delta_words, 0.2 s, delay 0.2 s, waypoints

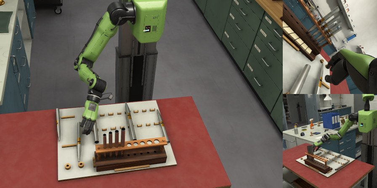R -190 1164 972, -35 88 -32, 10 -30 -95, 20, tips 14 29 124, 24 64 125, 6 64 125, -9 40 66. Base. Camera 2167, 4 68 73, 100 -6 0

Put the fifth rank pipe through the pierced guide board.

R left 35 up 1 away 13 tipaway 1 cw 15 tipright 8 close 1t500500500i500500500m500499500r500498499 B500500500
